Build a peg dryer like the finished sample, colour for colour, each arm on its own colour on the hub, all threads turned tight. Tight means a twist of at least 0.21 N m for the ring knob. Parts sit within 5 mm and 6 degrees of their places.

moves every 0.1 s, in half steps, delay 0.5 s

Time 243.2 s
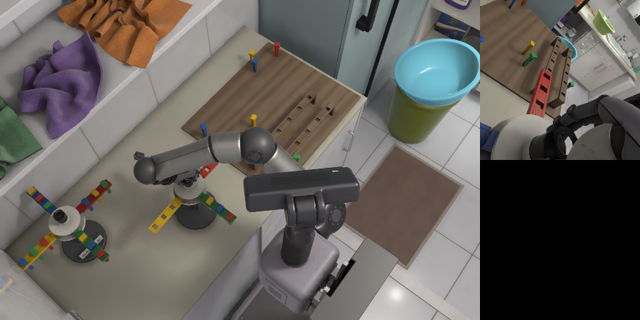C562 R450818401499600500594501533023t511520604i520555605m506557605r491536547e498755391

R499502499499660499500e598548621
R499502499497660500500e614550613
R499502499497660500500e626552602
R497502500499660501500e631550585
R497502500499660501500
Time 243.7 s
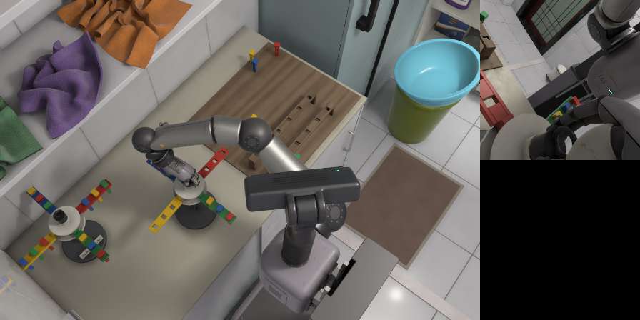C562 R450818400499600501578501437023t512520604i520556606m506557605r491536547e503765410

R497500500497658503500
R497500500497650503500t504520494
R499500501496610504500
R500500500496566504500
hold
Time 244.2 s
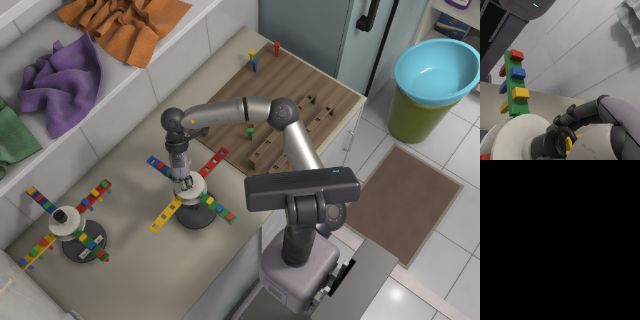C562 R450819400501600502485502401023t512520604i520556605m506557605r491536547e525773428

hold
hold
hold
R500500500501508499500t502515496i499493498m499492498
R500500500501514499500t501505499i500497499m500497499
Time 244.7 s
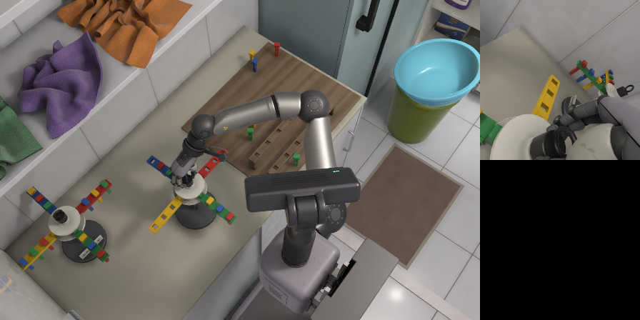C562 R450819400500600500420500440023t513520604i520556606m506557605r491536547e539767428

R500500500501504499500t500499500i500501500m500501500
R499500499500482500500t500498500i500502500m500502500
R499500499500436500500t500497500i499503500m500503500
R499500499500394500500t500496500i499504500m500504500
R499500499500362500500t500494500i499507500m500506500r500499504
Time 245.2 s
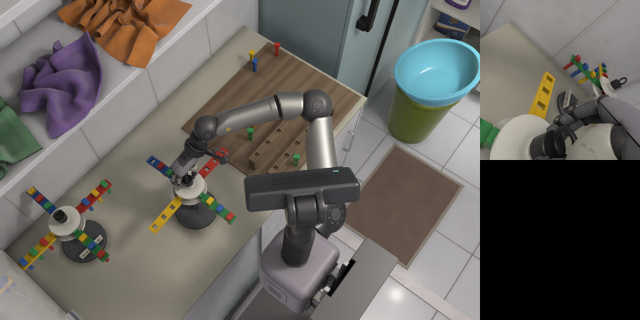C562 R450819400500600500417500444024t513520604i520556606m506557605r491536547e540766427

R497498497499346501500t500496500i500505500m500504500
R498498496497338500500t500498500r500499504
R500498494497336500500m499500500r500499505
R501498496497336500500t500501500i500499500
R501498496497338500500r500499503
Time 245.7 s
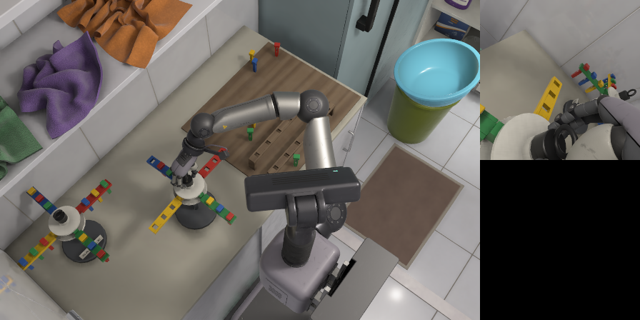C562 R450819401501600501438501421032t513516605i520561606m506562605r491536547e533772429

R501498496499344499500r500500502e405486426
R501498496499350499500e425440404
R500496497501350499500e446412390
R501494499501348499500e466414401
R501494499501344499500e488424418
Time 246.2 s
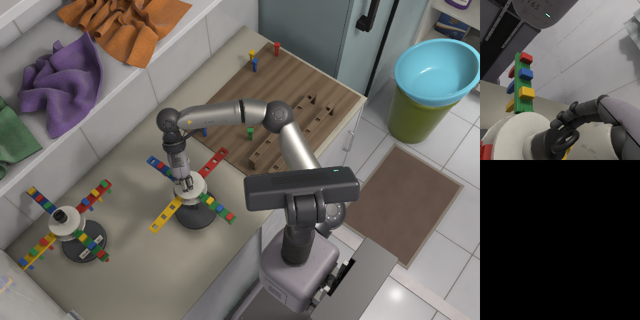C562 R450819401500600501538501408038t513514605i520565606m505565605r491534554e509778423

R503496500501340499500e508424429
R503498500501338499500e530416435
R503498500500338497500
R503496500500338497500e565434486
R501498499500338497500
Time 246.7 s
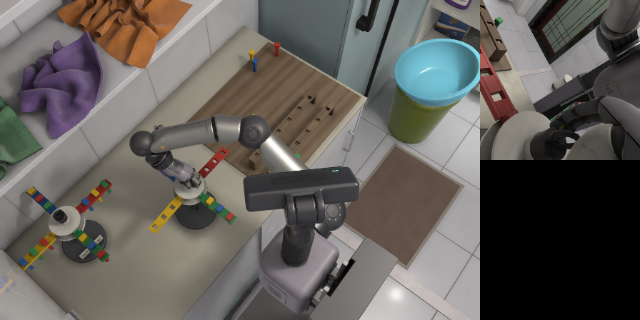C562 R449819400499600500599501484037t513514605i520564606m505565605r491534556e498766405

R500498500500336500500
R500498497500336500500
R501498496500336500500
R501498496500338500500
R501498496500338500500
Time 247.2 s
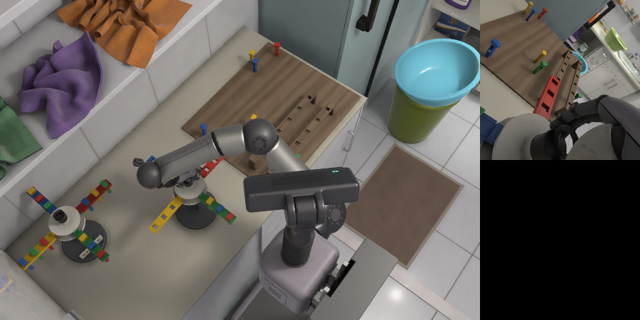C562 R450819401500600500562500578037t513514605i520564606m505565605r491534556e507753399

R501498496501338501500
R501498496501342501500
R500498497501346501500
R499498499502364504500t500505500i500494500m500495500
R499498501502392504500
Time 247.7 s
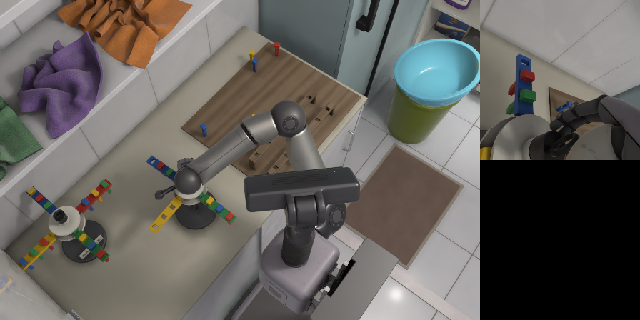C562 R450819401500600499460501592037t513514605i520564606m505565605r491534556e527752413

R499498501502426504500t500505500i500493500m500495500
R499498499501456501500t500504500i500493500m500495500
Rt500499500i500497500m500495500
Ri500499499m500495500
Rt500506499i500495499m500498499
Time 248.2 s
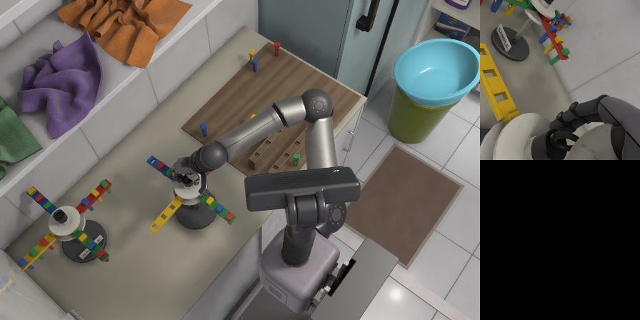C562 R450819400501600499401502515033t513516605i520561606m505562605r491534556e542767428

Rt500514497i499491498m500495498r500500498
Rt501521495i499487497m500492496
Rt501514496i499490497m500494497r500500497
Rt501513497
R500498497500522500500r500500498
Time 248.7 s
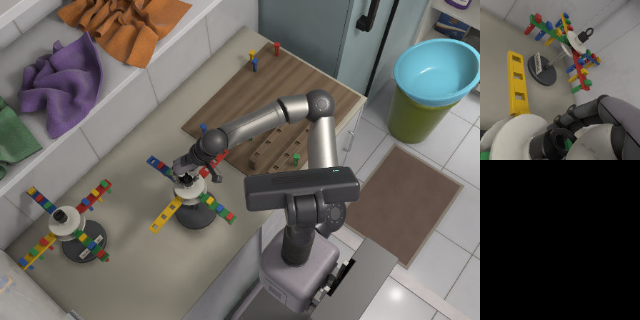C562 R449819400500600500401500490027t513517605i520557606m505557606r491534556e542770430

R500498497500564500500t501514497i498490497m500494498r500500498
R501498496500606500500
R501498496501636499500t503515496r500500498
R500498497501654501500t504516496i498489497m500492498r500500498
R500498500503664503500t505518495i498488497m500491497
R501498499506668503500t505519494i498487496r500501498
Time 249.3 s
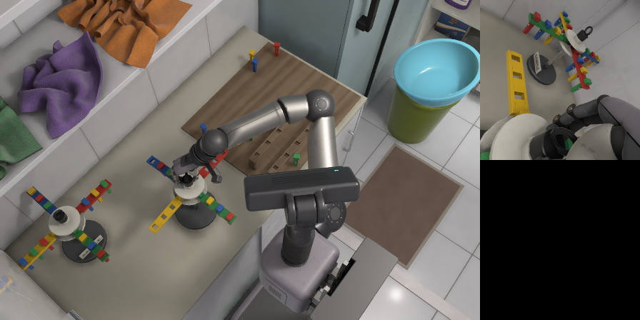C562 R450819400501600500400501499024t512520604i521556606m505556605r491534552e542768429

R501498499504670501500
R500498497506670500500r500501498
R500498497503668500500
R500498497503668500500
R498498496503668500500
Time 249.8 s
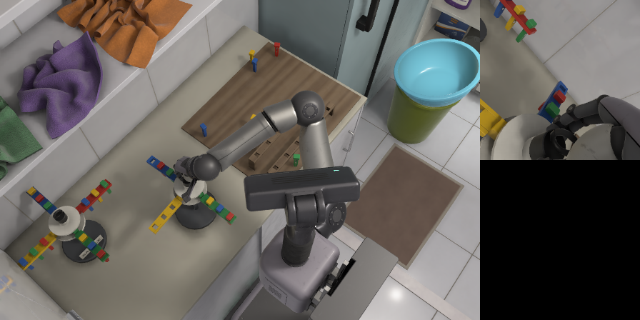C562 R450819401501600498443502582023t512520604i521556606m505556605r491534549e529752414

R498498496501668499500
R497498497501668499500
R499498499500668500500t505520494r500501500
R499498499500668500500
R499498499500668500500
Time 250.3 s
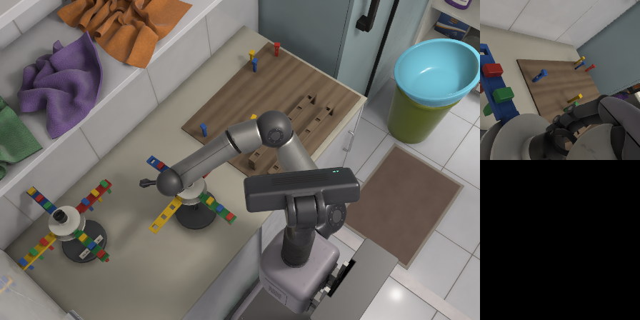C562 R450819401500600500549501587023t512519604i521555605m505556605r491535547e508752398

R497500500499668499500e511542567
R497500500499668499500e541550600
R499500501499668499500e570558625
R499500501499670499500e597560631
R499498501497670500500e618562625
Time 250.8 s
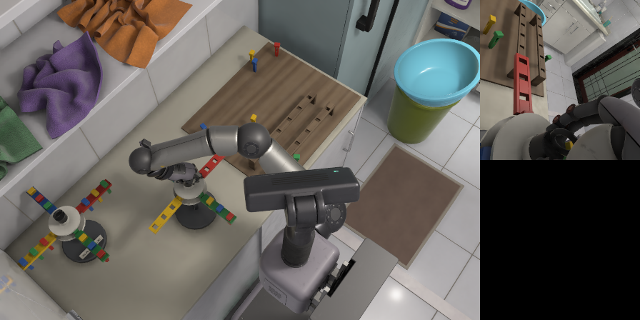C562 R450819400499600501600501495023t512520604i521555606m505556605r491536547e498760398

R501498501497670500500e633562612
R501498501497670503500t505520494e641542586
R501498501497672503500
R501498501499670504500
R501498499497658503500t503513497i498491498m500495498
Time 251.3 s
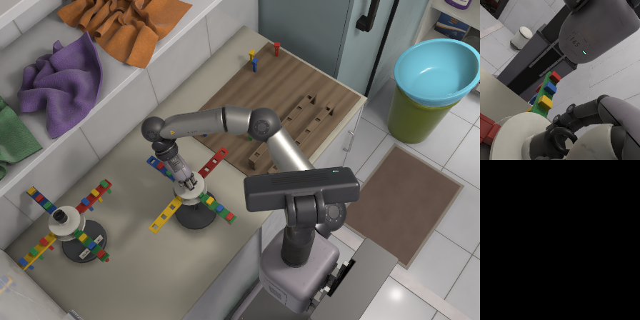C562 R449819400500600502541502409023t513520604i521556606m505556605r491536547e510770419

R501498499496618504500t500503500i499498500m500499500
R501498499496572504500t499499500i500501500m500501500
R501498499497524503500t500498500i500502500m500502500
R501498499500482503500t501497500i500503500m500503500
R500498497501430501500t501495500i500506500m500505500r500500501
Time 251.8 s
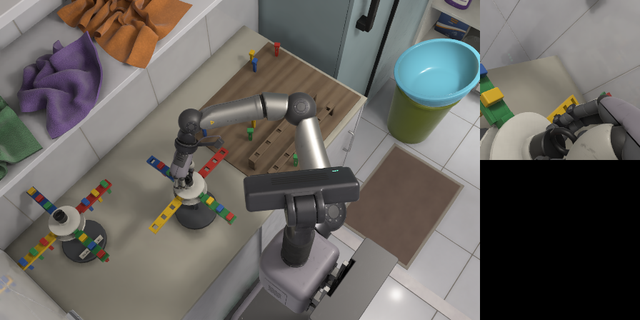C562 R449819400502600502436503423023t513520604i521556606m505556605r491536547e534770429

R499500499500388500500i500507499m500506500r500499504
R499500499500358500500i499504499r500499504
R497500497497344500500t500499500m500502500r500499504
R498498496497338500500r500499504
R500498494497336500500r500499504
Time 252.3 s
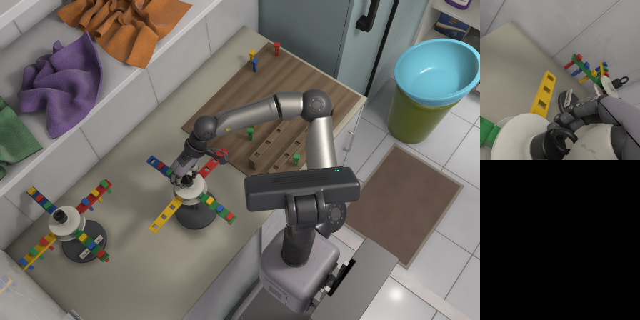C562 R450819400500600500423501436032t513516604i521560606m506561605r491536547e538768428

R501498496497336500500r500499503
R501498496497340500500
R501498496499346499500e409478422
R501498496500350497500e431434401
R500496497501350499500e450410392
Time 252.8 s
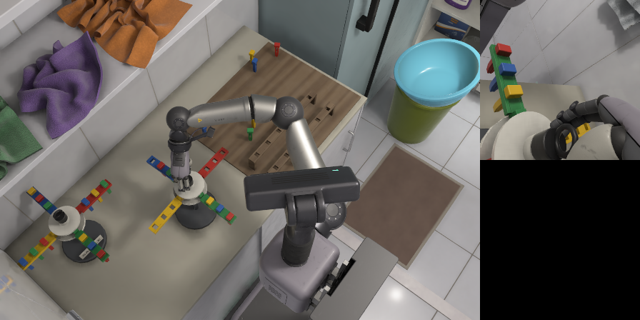C562 R450819401500600501511501401038t512514604i520564605m506565605r491534554e517777427

R501494499501346499500e471416405
R501494499500342500500e491422418
R503496500501340499500e513422430
R503498500500338497500e533418438
R503498500500338497500
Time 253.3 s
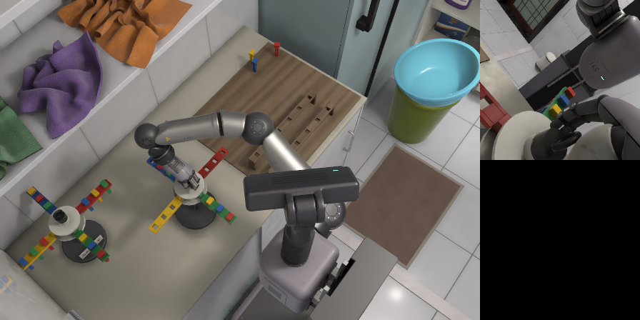C562 R449819400500600500591500459038t512514604i520564605m506565605r491534555e500772412

R503498500500338497500
R503498500501338499500
R501498499501338499500
R500498497500336500500e600480560
R500496494500336500500
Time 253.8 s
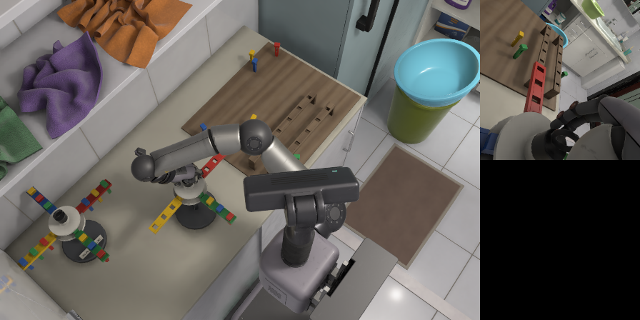C562 R449819400499600500581501559038t512514604i520564605m506565605r491534555e502757398

R501498496500338500500
R501498496500338500500
R501498496501338501500
R500498497501342501500
R500498497500346503500t500502500i500499500m500498500
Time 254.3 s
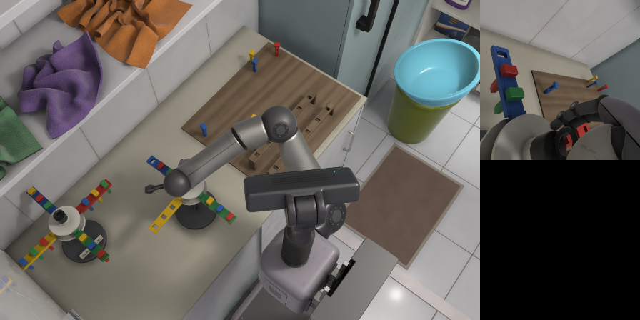C562 R449819401500600499487501599038t512514604i520564605m506565605r491534555e519751407

R500498500502370504500t500505500i500496500m500495500
R499498501502400504500m500495500
R499496501502434504500t500505500i500496500m500495500
R499498499501462501500t500504500i500496500m500495500
Rt500504500i500496500m500499500
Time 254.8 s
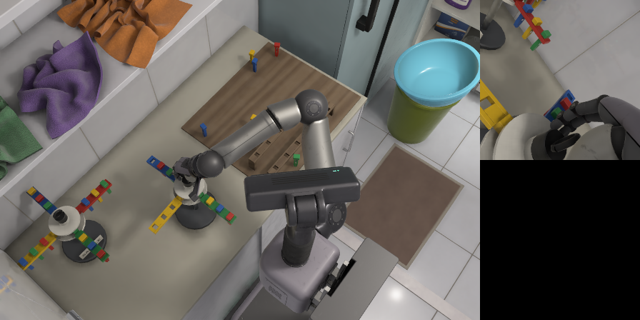C562 R450819400502600499407502537038t513514604i520564605m506564605r491534555e538761424

R500500497500492500500t500499500i500496500
Rt500505499i500498500m500496499
Rt501512497i499495499m500492498r500500498
Rt501514496m500492497
Rt501514496i499493498m500492497r500500497
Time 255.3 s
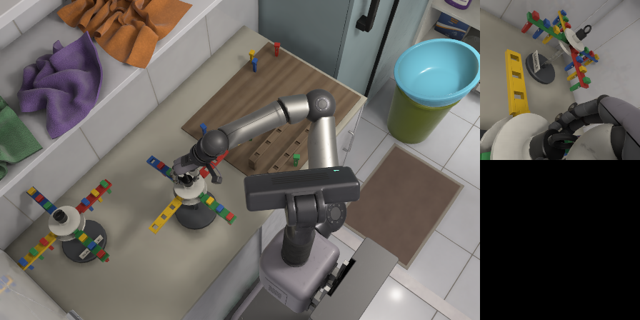C562 R450819401500600500400500491027t513519605i520559605m505559606r491534555e543770429

Rt501513497
Rr500500498
R500498497500512500500r500500498
R500498497501548499500t500514497r500500498
R501498496501588499500r500500498
R498498496501624499500t501513497r500501498
R500498497501648501500t503515496i499493498m499491497r500501498
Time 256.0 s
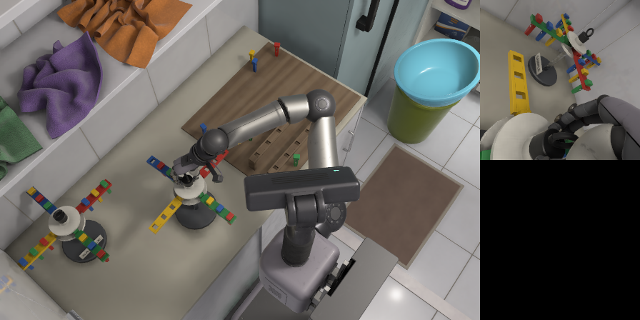C562 R450819401500600500401500490024t513521604i520558605m505557605r491534552e543770430

R499498499501660501500t504517495i499492498m499490497r500501498
R499498499503666503500t505519494i499491498m499489496
R499498499504670501500r500501499
R499498499504670501500
R499498499506670500500
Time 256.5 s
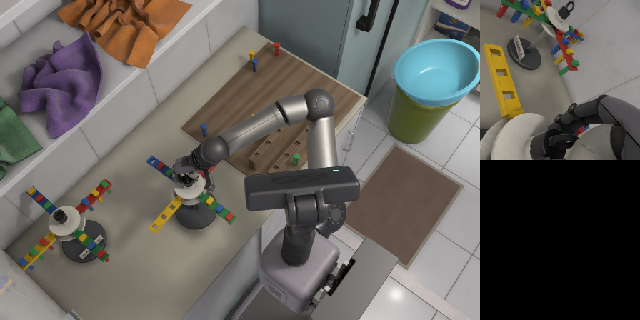C562 R450819400502600499406502533024t511521604i520558605m506558605r491534549e538760422

R499498499503668500500
R499498499501668499500
R500500497501668499500
R500500497501668499500
R499498499501668499500
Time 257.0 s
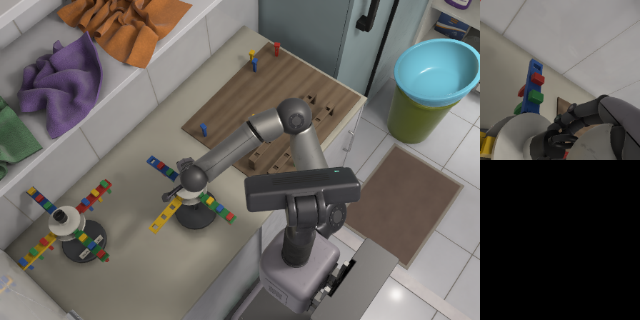C562 R450819400500600499486501599023t512521604i520557605m505556605r491536547e517750404

R499498499500668497500
R499498499499668499500
R499500499499668499500e502544557
R499500499500668500500e531548591
R500500500499670499500e561554616
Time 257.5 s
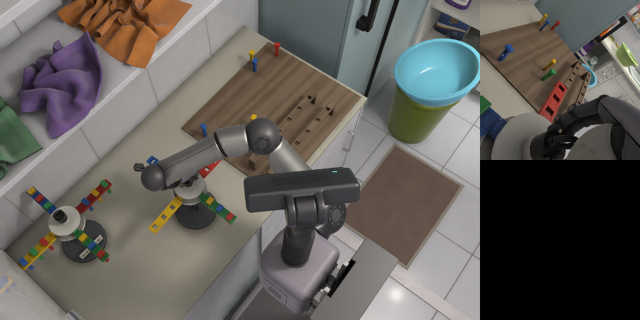C562 R450819400499600500583501556023t511521604i520557605m505556605r491536547e500756397

R500500500497670500500e587556627
R501500501496670499500e610562626
R500498500497670500500e625568618
R500498500497670500500e637554596
R500498500497672500500
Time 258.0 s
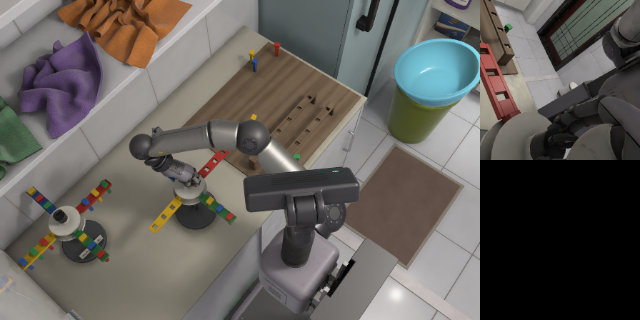C562 R450819400499600502588502452023t512521604i520557605m505556605r491536547e501765408

R500498500497672503500
R501498499497668503500t504516496m500492498
R501498499496634504500t502507499i499496499m500497499
R501498499496592504500t500499500i500501500m500501500
R500498497496542504500t500498500i500502500m500502500
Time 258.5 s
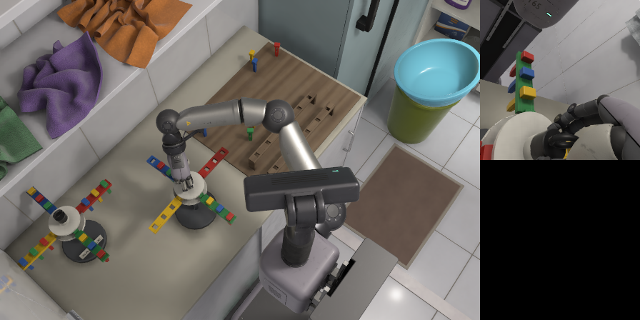C562 R449819400501600502496502400023t512521604i520557605m505557605r491536547e523774428

R500498497499502501500t500497500i500503500m500503500
R500498497500450500500t500496500i500504500m500503500
R499498499500402500500t501495500i500504500m500505500r500499503
R499500499500366500500r500499504
R497500497499348501500r500499504
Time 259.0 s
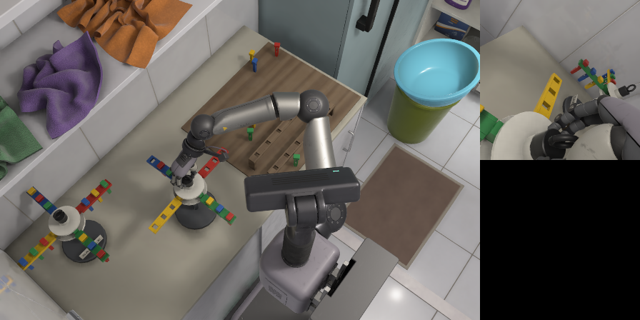C562 R450819400501600500418501442026t511520604i520559605m505558605r491536547e540767427

R498500496497340500500m501501500r500499505
R500498494497338500500r500499504
R501498496497336500500r500499503
R501498496497336500500r500500502
R501498496499342499500e398498431
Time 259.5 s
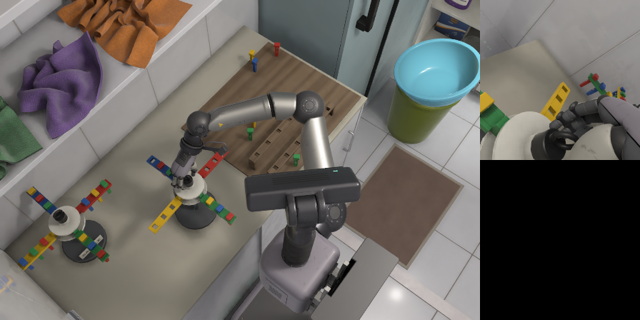C562 R450819401501600501452502412036t512515604i520564605m505564605r491535550e529774430

R500498494500348497500e420452410
R500496497501352499500e441418396
R501496499501348499500e462412400
R503496500501344499500e482420416
R503496500500340497500e504420422
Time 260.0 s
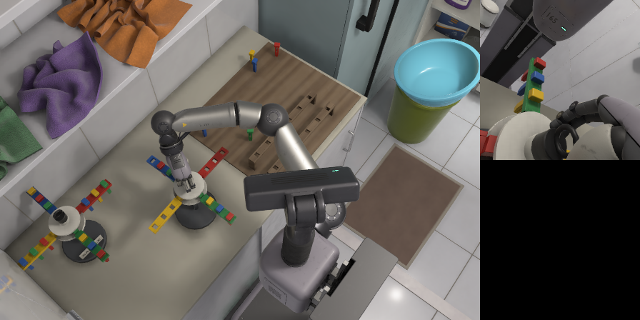C562 R450819401499600500554501416037t512514604i520564605m506564605r492534555e506779421

R503496500500338497500e524416430
R503496500500338497500
R503498500500338497500e560434485
R503498500500338497500
R501498499501338499500
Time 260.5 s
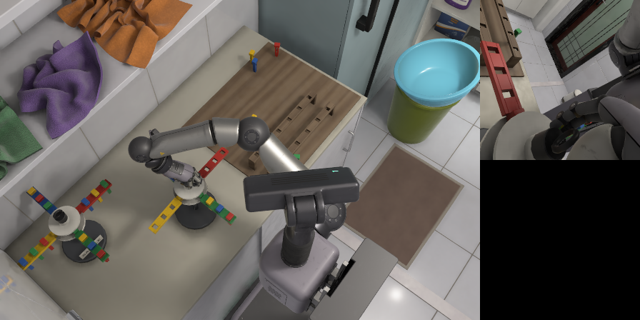C562 R449820400499600500600501501037t512514604i520564605m506564605r492534556e498764404

R500498497500338500500
R501498496500338500500
R501498496500338500500
R501498496500336500500
R501498496501338501500
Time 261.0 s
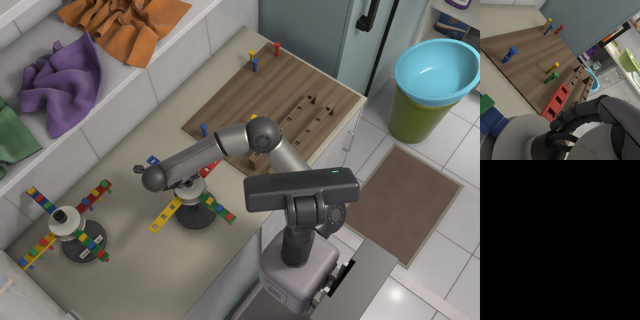C562 R450819401500600500547500588037t512514604i520564605m506564605r492534556e509752400

R501498496501340501500
R500498497501344501500
R499498499500358503500t500505500i500495500m500495500
R497498500502388504500
R497496500502420504500i500495500m500495500
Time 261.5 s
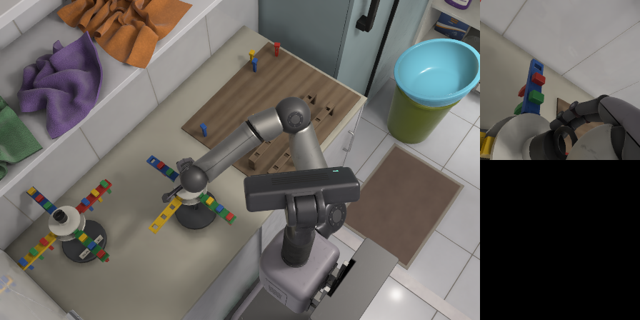C562 R450819401501600499445501583037t512514604i520564605m506564605r492534556e530755416

R499498499500452503500t500504500i500495500m500495500
R499498499501474501500i500495500m500494500
R500498497500488500500t500501500i500499500m500499500
Rt501508498i499496499m500496498r500500499
R501500499t501516496i499493498m499493497r500500497
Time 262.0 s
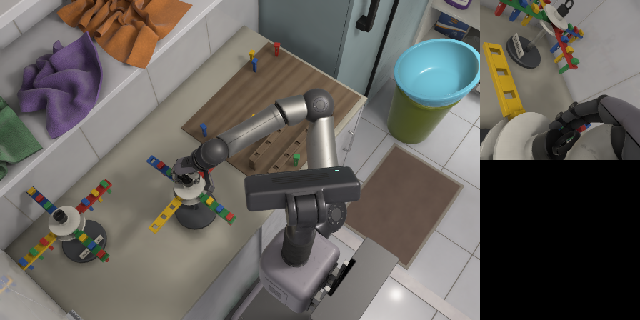C562 R450819400501600500400501505030t512518604i520560605m506560605r492534556e542768429

Rt501519494i499490497m499491496
Rt501518495
Rt501519495i498490497m500489496r500500498
R499498499500516500500r500500498
R500498497500554500500r500500498
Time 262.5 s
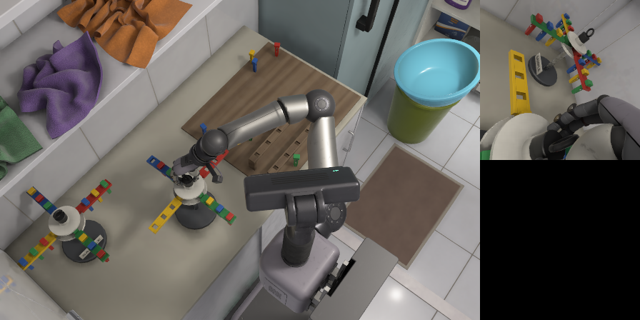C562 R450819400500600500401500489025t513520604i520558606m505558606r492534555e542771430

R500498497501594499500
R500500497501628499500r500500498
R499500499503648500500
R500498500503660503500
R500498500503666503500r500501498
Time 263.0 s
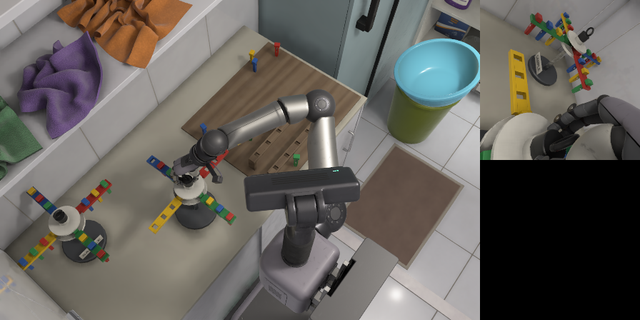C562 R450819400500600500400500497024t513521604i520557605m505557605r492534551e542769429

R500498500503668503500
R500498500504670501500
R501500499503670500500
R501500499503668500500t501519494i499491498m500491497r500501499
R501500499503668500500
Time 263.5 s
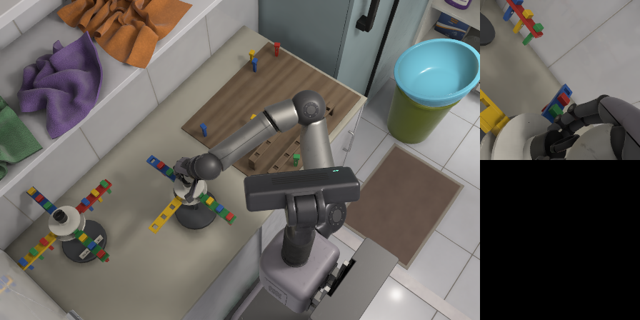C562 R450819400501600499437502578024t512521604i520557605m505557605r492534549e529753415

R500498497503666500500
R500500497501666499500
R500500497501666499500
R500500497501666499500
R500500497501666499500
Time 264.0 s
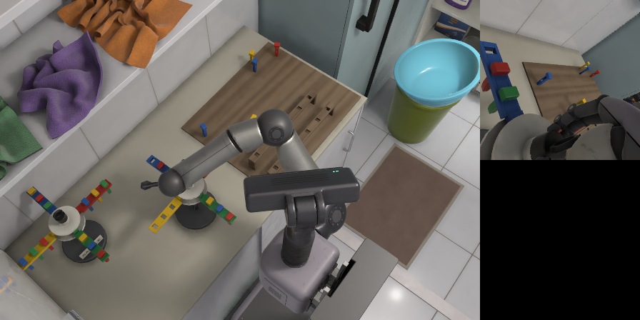C562 R450819401500600499543501590024t512520604i520556605m505557605r492536547e508752399

R500500497500666500500e507540558
R500500497500668500500e535546592
R500500497500668500500e564552616
R499500499499668499500e590560627
R499500499499668499500t503519494m499489496e611564624
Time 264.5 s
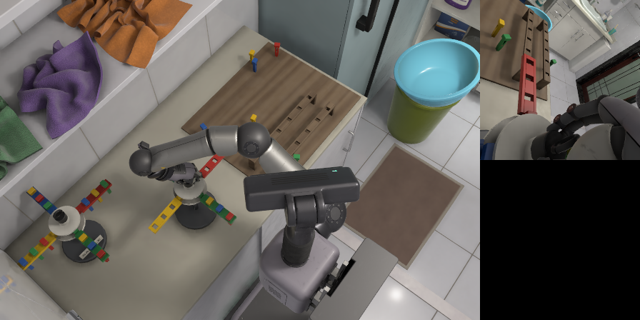C562 R450819401500600500600500502023t511521604i520556605m506558605r492536547e498761398

R499500499499670499500e625568615
R499498499499670501500e637552594
R499498499499670501500
R499498499500670503500
R499498499499664504500t502515496i498492498m500491497
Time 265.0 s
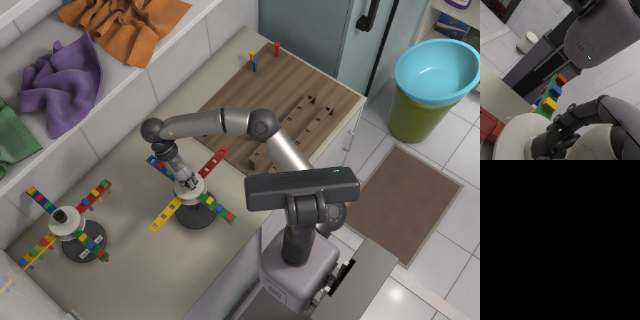C562 R450820400500600501547501412023t512521604i521557605m506558605r492536547e509770418

R499498499499630504500t501506499i499497499m500496499
R499498499497586506500t500499500i500501500m500501500
R499498499499536504500t499498500i500502500m500502500
R499498499500496503500t500497500i500503500m500503500
R499498499501446501500t500496500i500504500m500504500
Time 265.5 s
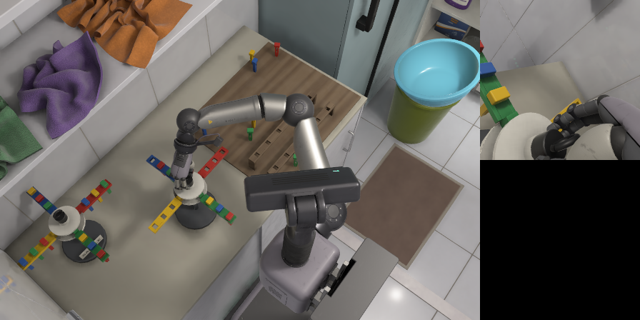C562 R450820400502600501441502419023t513521604i520557605m505558605r492536547e533772430

R499500499501400501500t500495500i500506500m500505500r500499503
R499500499500364500500i500504500m500503500r500499504
R498500496500346500500r500499504
R498498496497340500500r500499505
R500498494497338500500r500499504
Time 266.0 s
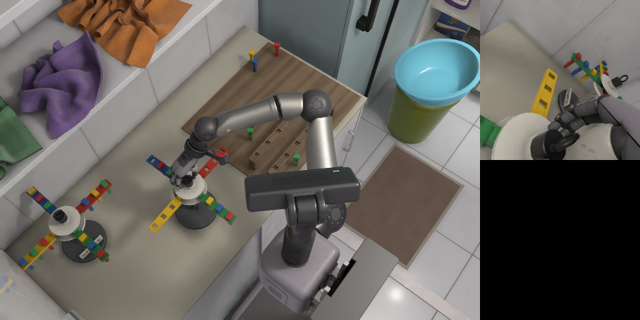C562 R450819400500600500421500438031t512518604i520561605m505561606r492536547e539769429

R501498496497338500500r500499504
R501498496497340500500
R501498496499342499500e402492429
R501498496499346499500e421446408
R501498496501348499500e442414395
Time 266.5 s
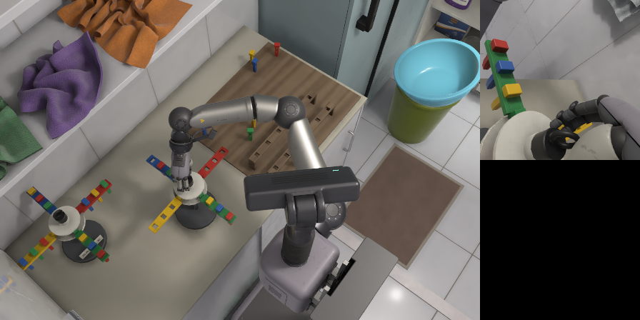C562 R449820401500600501504501400038t512514604i520565605m505564606r492534553e518778428

R501494499501346499500e463412401
R501494499501344499500e485418413
R503496500501340499500e505418421
R503498500500340497500e527414432
R503498500500338497500
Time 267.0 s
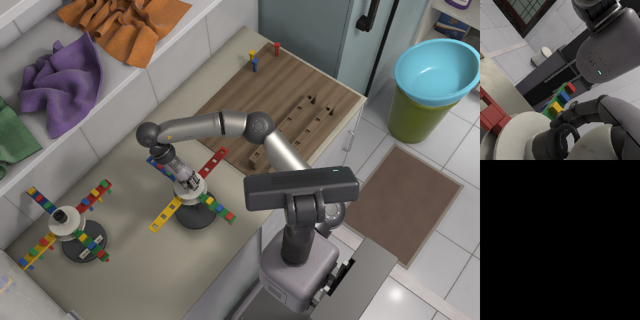C562 R449820400499600500589500454038t512514604i520565605m505564606r492533555e500774413

R503498500500338497500
R503498500500338497500
R500498500500338500500
R500498497500338500500e597476554
R500496494500340500500
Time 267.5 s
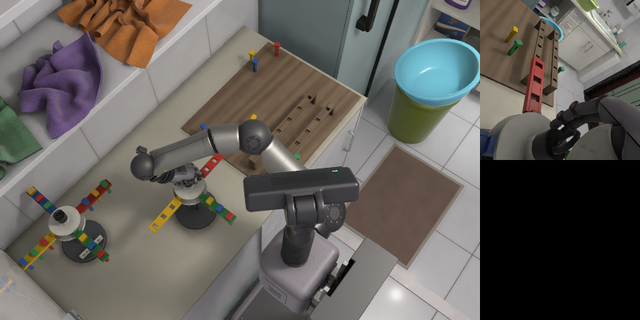C562 R449820400499600500585501553038t512514604i520565605m505564606r492533555e501758399

R500496494500340500500
R501498496500340500500
R501498496501340501500t501501501i500498500m500498500
R501498499501362501500t501505501i500495500m500494500
R501498499503394503500t500505500i500495500
